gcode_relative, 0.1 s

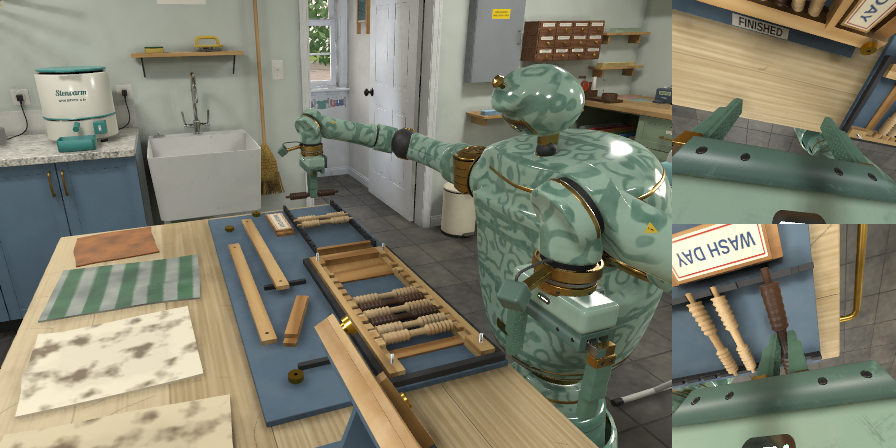R 405 -635 960, 0 -1 -100, 0 -100 1, 11. L 415 378 1040, 0 0 -100, 0 -100 0, 110. Base. Camera 803 747 1420, -30 -88 -37, -94 33 -1

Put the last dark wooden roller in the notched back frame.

T1 G91 G1 X0.9 Y22.7 Z0.4 A0.0 B0.0 C0.0 S0.4
